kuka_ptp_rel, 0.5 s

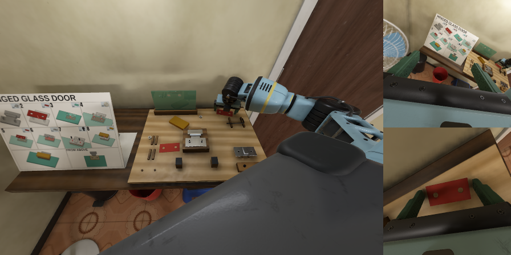R joints 80 59 -65 92 -129 80 73, 567 -458 893, 31 -28 -91, -66 -75 0, 102. L joints 134 144 -42 138 -43 74 5, 165 424 1288, 91 -19 -37, -15 -98 14, 110. Torso joints 452. Base. Head -27 48. Camera 156 -35 1366, 60 -30 -74, -45 -89 0

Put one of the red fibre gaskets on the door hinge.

R: PTP_REL {A1 0.49, A2 0.06, A3 0.18, A4 0.22, A5 0.16, A6 0.68, A7 -0.14}
R: GRIP(86.0)
